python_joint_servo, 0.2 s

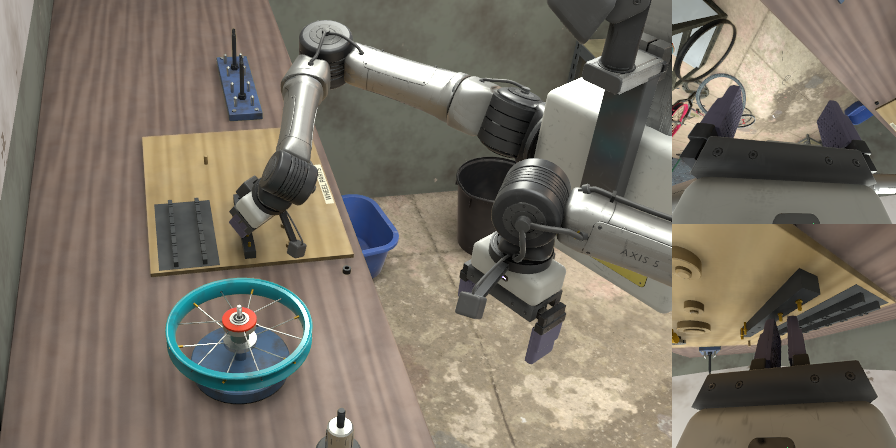R joints 108 72 -119 119 -121 97 -57, 450 -473 900, 14 -57 -81, 97 25 0, 12. L joints 122 32 -98 94 118 -97 62, 500 136 1140, 0 0 -100, 0 -100 0, 94. Torso joints 223. Base. Camera 1157 561 1830, -54 -60 -60, -77 64 5
right.servo_j([1.886, 1.250, -2.069, 2.075, -2.105, 1.693, -0.993])
right.gripper.move(0.012)
left.servo_j([2.135, 0.558, -1.712, 1.642, 2.058, -1.699, 1.082])
left.gripper.move(0.094)
torso.move(0.223)
base.move(0.000, 0.000, 0.000)

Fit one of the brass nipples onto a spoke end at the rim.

right.gripper.move(0.000)
